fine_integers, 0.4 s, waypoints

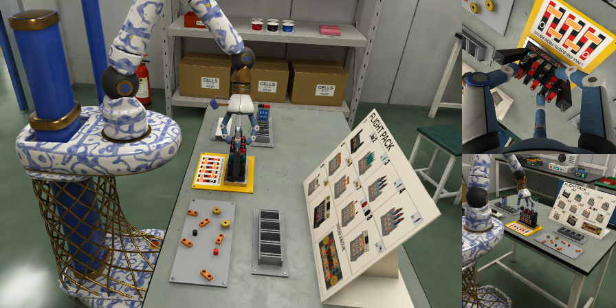R 429 -45 105, 0 -36 -93, 2 93 -36, 62, tips 0 -44 146, 29 21 144, -29 21 144. Base. Camera 440 -1007 658, -3 85 -53, 100 6 4
42940,-4505,10482,321,30811,-5705,6200,0,-4444,14631,2948,2106,14417,-2939,2136,14419,0,0,0

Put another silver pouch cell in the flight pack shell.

42944,-4371,10528,306,30818,-5682,6619,0,-4472,14634,3087,2503,14557,-2987,2652,14568,4,19,2
